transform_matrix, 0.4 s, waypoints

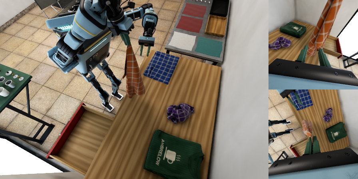R 512 -55 1405, 20 13 -97, 98 6 21, 2. L 476 139 1150, 40 -82 -40, -90 -44 0, 37. Base. Camera 885 -434 1852, -35 37 -86, 78 62 -5
right matrix: -0.084 0.976 0.199 0.512 0.990 0.058 0.132 -0.055 0.117 0.208 -0.971 1.405; gripper: 0.002
left matrix: 0.180 -0.899 0.399 0.476 -0.360 -0.438 -0.824 0.139 0.915 0.004 -0.403 1.150; gripper: 0.037
base: 0.000 0.000 0.000

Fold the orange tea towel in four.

right matrix: -0.085 0.976 0.199 0.512 0.989 0.060 0.133 -0.055 0.118 0.209 -0.971 1.406; gripper: 0.000
